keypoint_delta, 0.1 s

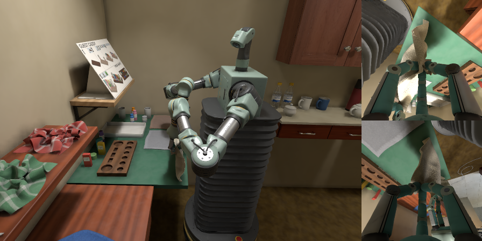R -8 509 973, -19 96 -22, 51 -10 -85, 0, tips 0 -11 145, 6 4 143, -4 4 142. L -8 553 846, -5 99 15, -50 11 -86, 7, tips 0 14 144, 10 -5 143, -9 -4 143. Base. Camera 1511, 2 43 90, 100 -4 0

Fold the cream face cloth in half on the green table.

R468533498497502513508500496t500519489i479488484m517488486 L469533502503500500498502492t500482490i479512485m520511485 B500500500
